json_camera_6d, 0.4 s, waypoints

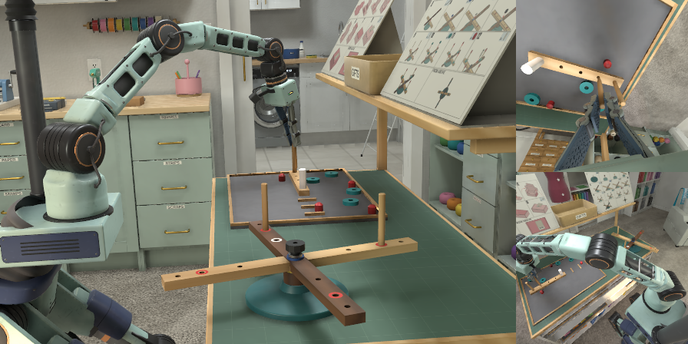R 106 -99 1839, 28 88 39, -61 -15 77, 10. Base. Camera 1204, -4 -97 -22
{"arm": {"position": [0.106, -0.099, 1.839], "rotation": [-0.740, 0.455, -0.495, -0.613, -0.155, 0.775], "gripper": 0.010}, "base": [0.000, 0.000, 0.000]}

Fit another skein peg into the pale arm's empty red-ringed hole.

{"arm": {"position": [0.067, -0.099, 1.695], "rotation": [-0.761, 0.437, -0.480, -0.591, -0.160, 0.791], "gripper": 0.000}, "base": [0.000, 0.000, 0.000]}
